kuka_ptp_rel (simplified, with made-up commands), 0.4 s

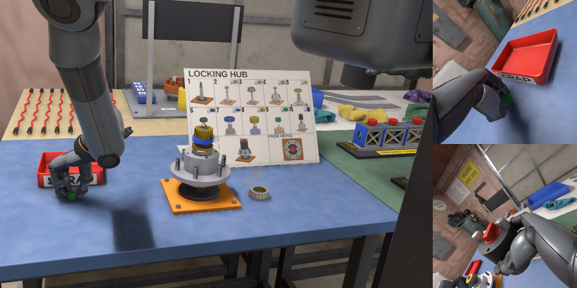R joints -67 62 12 125 13 30 113, 349 -352 346, 41 88 -26, 91 -42 0, 77, tips 9 1 123, 28 93 125, 6 95 125, -17 96 121. L joints 58 43 -119 69 24 -41 135, 594 301 16, 0 0 -100, -82 -58 0, 17, tips 17 -31 122, 25 -66 125, 6 -64 123, -14 -43 56. Torso joints 912. Base. Camera -294 539 505, 76 -55 -36, -56 -83 8

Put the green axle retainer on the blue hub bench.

R: GRIP(61.6)
R: SET_ring({ring_x 1.0, ring_y -1.8, ring_z 0.6})
L: GRIP(18.3)
L: SET_thumb({thumb_x -6.2, thumb_y 34.1, thumb_z 15.1})
L: SET_index({index_x 2.0, index_y -24.6, index_z 8.3})
L: SET_middle({middle_x 0.0, middle_y -11.6, middle_z 4.2})
